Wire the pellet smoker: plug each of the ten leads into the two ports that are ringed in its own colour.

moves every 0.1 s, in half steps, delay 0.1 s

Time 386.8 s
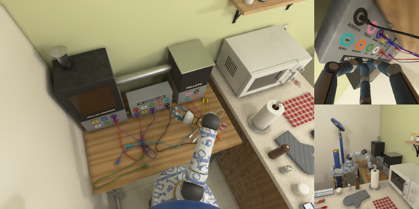C560 R523802410412505547453506412003t500483647i507504645m498497643e563723353

R490506533495508512500
R490506525i495497497
R495502514
hold
hold
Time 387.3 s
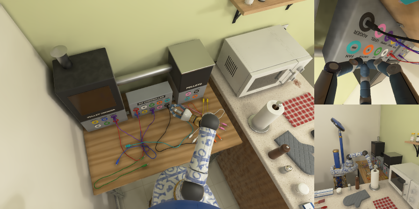C560 R521803417414500551449500414003t500483647i507504645m498497643e564729355

hold
R500500496502498496500t500499500i508504501m487511503
R502500494505496490500t500497500i510505501m485513503
R505500490507494482500
R507500488508490476500i505503501
R509502487510488473500
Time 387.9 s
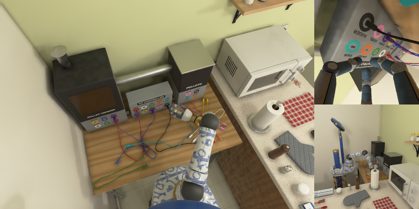C560 R522803415413504549451506413020t500481647i515509646m486508646e563727354

R513502485514486469500
R515502481516486467500
R517502481516486469500
R519502483516486469500
R521502485516486469500
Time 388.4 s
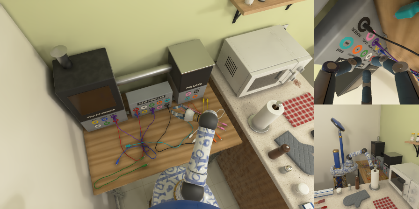C560 R525804411411523540467529410024t500480647i517510647m483510646e559719352

R521502485518486469500
R521504483518486469500
R523504485520486471500
R525504486520486471500
R525504488520486471500
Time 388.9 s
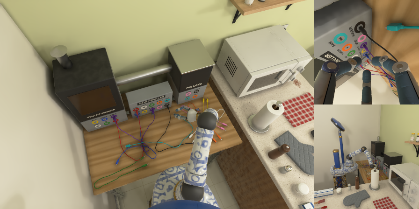C560 R531806406416541535489550414024t500480647i517510647m483510646e556713349

R525504490522486471500
R525506490524486473500
R525506492524486473500
R524506494524488473500
R522508493524488473500
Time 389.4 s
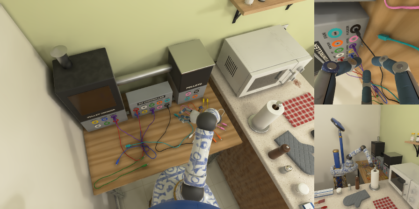C560 R538808403424555535514566427024t500480647i517510647m483510646e554708346

R522510493524486475500
R522510497526486476500
R518514499526486476500
R516516501528488478500
R510520503525488480500
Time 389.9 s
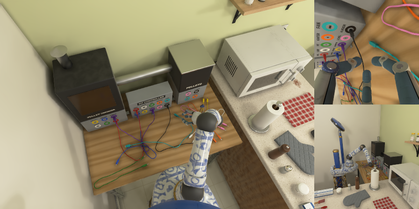C560 R544811402433563539539575446024t500480647i517510647m483510646e554705344

R506522504521490483500
R500526506513494489500
R496526506506498494500e493518514
R496516506
hold
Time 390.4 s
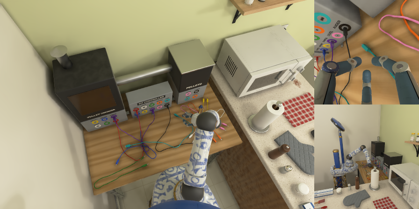C560 R546817404438564545552577462024t500480647i517510647m483510646e554708346

R500498500500500500500
hold
R498500502t500502500i498499500m501499500
R489502509t500507497i491495496m508495496
R479504517500498500500t500502500i498499500m501499500
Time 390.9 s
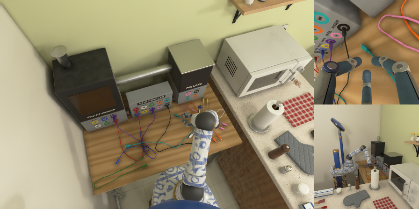C560 R545818404438564545552576462022t500481646i516509647m484510646e553708347

R471510522t500507497i490494495m509494496
R468514524500498500500t500498502i503502502m497501502
R471520522500496500500m497502502
R475524520t500496502
R483530515
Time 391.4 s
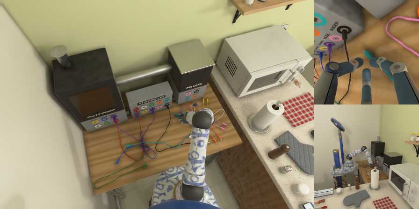C560 R538822410437565543553576464017t500483647i514508646m486508646e550712350

R487534509
R492530505
R496522502
R500512500
hold
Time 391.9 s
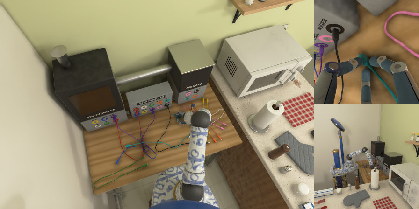C560 R535828412437564543553577464017t500482647i515506646m485506646e550718353

Ri501504501
R498504500i501505501m499504501
Ri491498501m510498501
Ri486497500m515496500
Ri488498500m513497500
Ri494503501m506502501
Rm506504500
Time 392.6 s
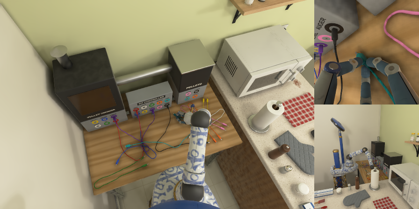C560 R535829412437564543553576464008t500482647i509502648m491502648e550718353

hold
R500504500500498500500
hold
R500504502500500500500
hold
hold
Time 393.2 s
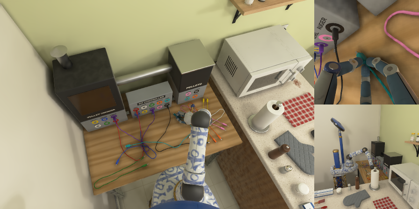C560 R535829412436564543553577465008t500482647i510502649m491502650e550719353

R498488500
R498472500498500500500
R496456494492504505500
R497450488483508511500i492498498m506499498
R495452486477510517500i491497498
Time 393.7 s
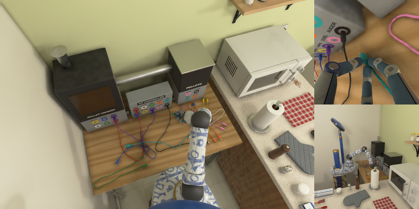C560 R535822411436564542550577460011t500482647i510506651m491506651e549714351

R493458484475512520500i490497498m508498498
R491464481472514522500i490497498m510497497
R491470481472514522500m511497497
R491474483474512522500
R491478483474512524500
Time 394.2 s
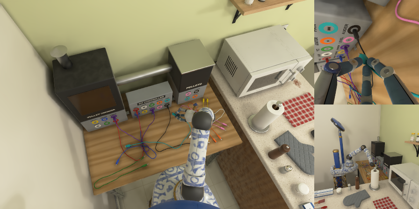C560 R532812407429560535530572437010t500482647i509505653m491505652e549708347

R489480483476514525500
R489482485476514525500
R489482487476512527500
R491484487476512527500
R491486487478514527500
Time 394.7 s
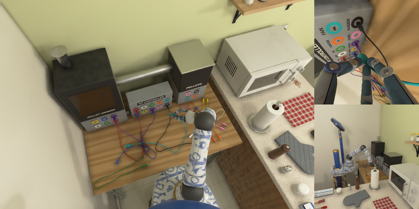C560 R529807402420550532506560420009t500482647i509505653m491505652e552708347

R491486489480514527500
R491488491480514529500
R490488493480514529500
R490488495482514529500
R490490497482512529500
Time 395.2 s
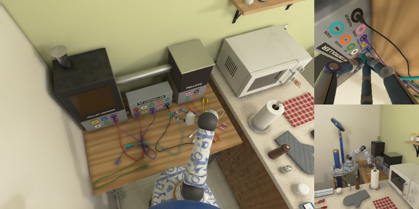C560 R526803400414536535481542411009t500482647i509505653m491505652e556710347

R492492501482512531500
R494494506484514531500
R493494510486514531500
R493496514486514531500
R493500522486514531500
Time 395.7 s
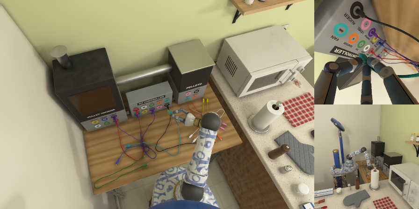C560 R524800402411516542461520410009t500482647i509505653m491505652e561715349

R492502530486514531500
R491508542488512527500
R489512551493510522500
R489514547
R492512536
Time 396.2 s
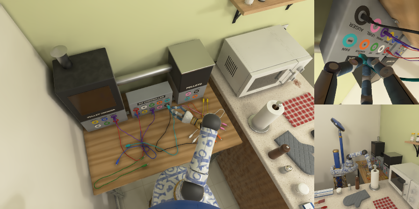C560 R522802412414500550450500414009t500482647i509505653m491505652e564725353

R495506520500502500500
hold
hold
hold
R505500510494500496500
